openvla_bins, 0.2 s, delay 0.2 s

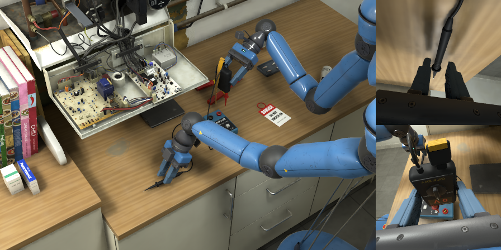R 136 -171 1992, -64 77 -6, -68 -53 51, 62. L -78 174 1895, -42 81 42, 57 59 -57, 28. Camera 2312, 1 -70 -72

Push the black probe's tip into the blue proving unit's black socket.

128 128 128 128 128 128 141 128 128 128 128 128 128 75
